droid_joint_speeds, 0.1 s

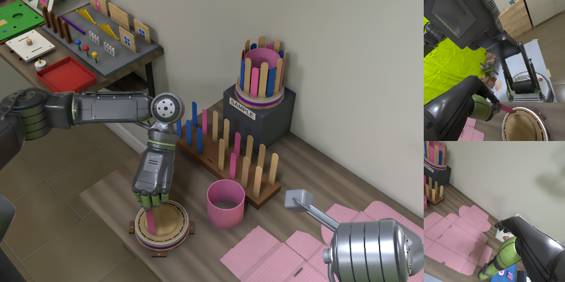R joints 91 66 -53 111 -101 98 -140, 453 -319 399, 0 0 -100, 100 0 0, 96, tips 15 -12 123, 21 106 124, 4 106 125, -13 107 122, -28 104 102. L joints 72 35 -75 83 119 -101 -99, 397 140 151, -11 -7 -99, 86 49 -13, 0, tips 15 -38 124, 17 -50 125, 6 -45 63, -10 -43 56, -22 -42 51. Torso joints 427. Base. Camera 72 -393 1015, 48 49 -73, 71 -70 0

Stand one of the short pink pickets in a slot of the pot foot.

[0.00, 0.00, 0.00, 0.00, 0.00, 0.00, 0.00, 0.00, 0.000, 0.000, 0.000, 0.000, 0.000, 0.000, 0.000, 0.000, 0.000, 0.000, 0.000, 0.000, 0.000, 0.000, 0.000, -0.06, 0.05, -0.01, 0.11, -0.03, 0.06, 0.02, 1.00, 0.000, 0.000, 0.000, 0.000, 0.000, 0.000, 0.000, 0.000, 0.000, 0.000, 0.000, 0.000, 0.000, 0.000, 0.000, 0.000, 0.000, 0.000, 0.00]
